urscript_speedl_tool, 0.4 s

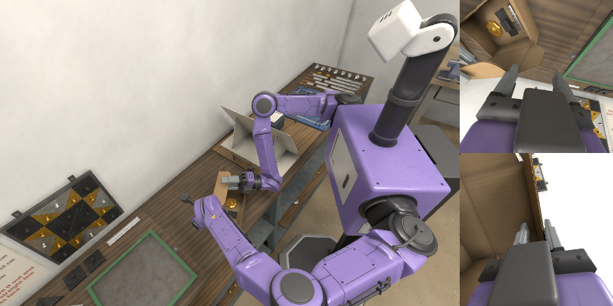R -95 791 588, -98 -17 -9, 17 -98 -2, 34. L -165 787 430, -24 90 37, -69 11 -71, 73. Base. Camera 976, -6 72 69, 100 9 0

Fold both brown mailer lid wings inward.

speedl(in_tool([0.004, 0.077, -0.046, 1.10, -0.01, 0.26]), a=5) # right
rq_move(91) # right
speedl(in_tool([0.000, 0.000, 0.000, 0.00, 0.00, 0.00]), a=5) # left
rq_move(57) # left
set_base([0.000, 0.000, 0.000])
